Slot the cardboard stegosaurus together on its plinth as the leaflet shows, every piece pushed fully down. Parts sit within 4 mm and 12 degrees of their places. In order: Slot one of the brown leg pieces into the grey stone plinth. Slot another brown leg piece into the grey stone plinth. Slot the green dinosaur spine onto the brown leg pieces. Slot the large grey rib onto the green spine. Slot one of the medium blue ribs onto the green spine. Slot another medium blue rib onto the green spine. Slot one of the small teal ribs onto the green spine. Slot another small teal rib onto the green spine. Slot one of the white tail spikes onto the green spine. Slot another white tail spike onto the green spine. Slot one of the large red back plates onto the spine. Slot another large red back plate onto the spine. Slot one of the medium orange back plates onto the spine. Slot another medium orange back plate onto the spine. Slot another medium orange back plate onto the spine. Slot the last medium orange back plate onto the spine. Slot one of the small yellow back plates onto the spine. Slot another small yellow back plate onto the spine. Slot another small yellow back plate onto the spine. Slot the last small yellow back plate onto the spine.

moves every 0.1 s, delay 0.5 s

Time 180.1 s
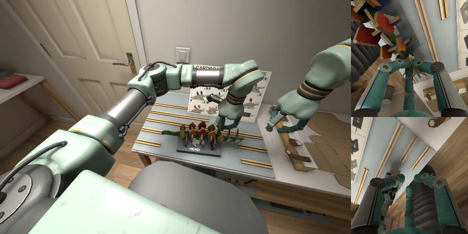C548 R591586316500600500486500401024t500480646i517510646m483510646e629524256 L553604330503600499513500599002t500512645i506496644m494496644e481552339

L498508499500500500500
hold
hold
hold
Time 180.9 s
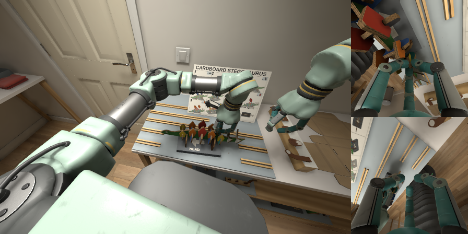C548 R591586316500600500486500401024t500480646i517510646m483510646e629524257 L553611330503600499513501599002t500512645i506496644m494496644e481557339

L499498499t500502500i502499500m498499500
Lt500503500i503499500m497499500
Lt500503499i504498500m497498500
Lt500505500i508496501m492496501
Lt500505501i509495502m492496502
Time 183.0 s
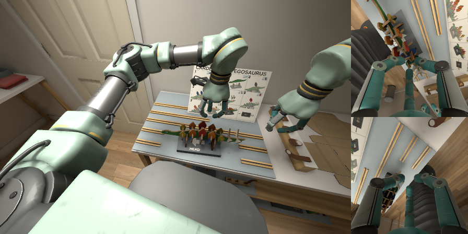C548 R591586316500600500486500401024t500480646i517510646m483510646e629524256 L533585334503600499513500599025t500521646i518490647m483490646e463540343

L499498499
hold
hold
hold
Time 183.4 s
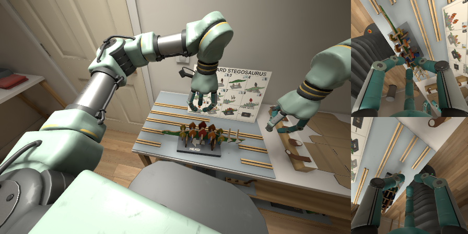C548 R591586316500600500486500401024t500480646i517510646m483510646e629525256 L524579336503600499513501599025t500521646i518490647m483490646e454536344

hold
hold
hold
hold
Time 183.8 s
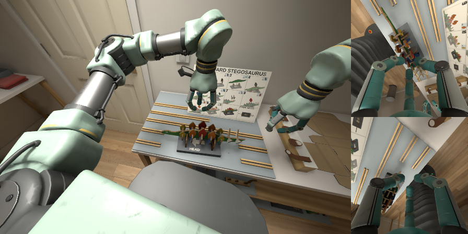C548 R591586316500600500486500401024t500480646i517510646m483510646e629524256 L524578336503600499513501599025t500521646i518490647m483490646e454536344

hold
hold
hold
hold
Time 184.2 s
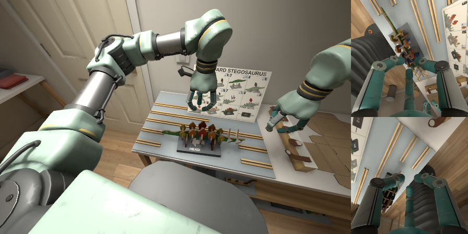C548 R591586316500600500486500401024t500480646i517510646m483510646e629524256 L524578336503600499513501599025t500521646i518490647m483490646e454536344

hold
hold
hold
hold
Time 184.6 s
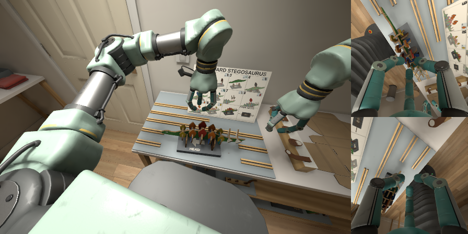C548 R591586316500600500486500401024t500480646i517510646m483510646e629524256 L524578336503600499513501599025t500521646i518490647m483490646e454536344

done
